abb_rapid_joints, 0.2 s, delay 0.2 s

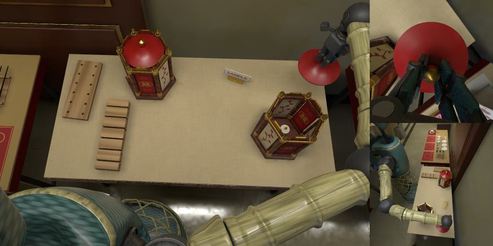R joints 93 60 81 65 94 85 -34, 847 -647 296, 1 0 -100, 63 -78 1, 23. Torso joints 784. Base. Camera 156 -255 1252, 33 8 -94, 19 -98 -1
MoveAbsJ [93.4,59.8,81.2,65.3,93.8,84.6,-33.7], vmax, fine, tool0;
g_MoveTo 22.8;
Set_torso [784.3];
Set_base [0.0,0.0,0.0];

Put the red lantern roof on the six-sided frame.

MoveAbsJ [99.9,66.1,80.8,77.2,93.8,90.1,-28.2], vmax, fine, tool0;
g_MoveTo 0.0;
